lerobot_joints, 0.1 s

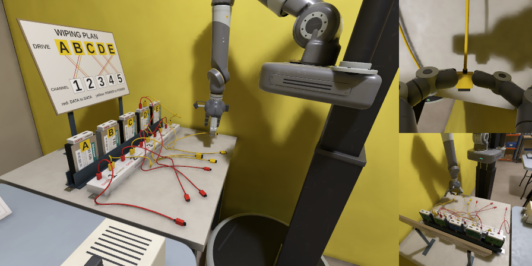R joints 3 52 -1 131 21 -7 35, 413 -37 73, 4 -5 -100, 56 -83 6, 16, tips 0 -21 158, 30 105 171, 0 18 161, -30 105 171. Torso joints 863. Base. Camera -53 755 454, 52 -76 -39, -80 -59 8
{"j1.pos": 3.0, "j2.pos": 52.3, "j3.pos": -0.8, "j4.pos": 131.5, "j5.pos": 21.3, "j6.pos": -7.3, "j7.pos": 35.1, "grip.pos": 11, "thumb_x.pos": 0.0, "thumb_y.pos": -21.1, "thumb_z.pos": 158.1, "index_x.pos": 30.3, "index_y.pos": 105.1, "index_z.pos": 171.1, "middle_x.pos": 0.0, "middle_y.pos": 18.2, "middle_z.pos": 160.6, "ring_x.pos": -30.3, "ring_y.pos": 104.8, "ring_z.pos": 171.4, "t1.pos": 863.1, "forward.pos": 0.0, "left.pos": 0.0, "turn_left.pos": 0.0}

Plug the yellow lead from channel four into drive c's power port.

{"j1.pos": -2.1, "j2.pos": 47.5, "j3.pos": -2.5, "j4.pos": 131.2, "j5.pos": 15.3, "j6.pos": -2.3, "j7.pos": 28.2, "grip.pos": 1, "thumb_x.pos": 0.0, "thumb_y.pos": -10.6, "thumb_z.pos": 152.6, "index_x.pos": 30.3, "index_y.pos": 101.0, "index_z.pos": 173.1, "middle_x.pos": 0.0, "middle_y.pos": 1.7, "middle_z.pos": 151.6, "ring_x.pos": -30.3, "ring_y.pos": 101.6, "ring_z.pos": 172.7, "t1.pos": 863.2, "forward.pos": 0.0, "left.pos": 0.0, "turn_left.pos": 0.0}
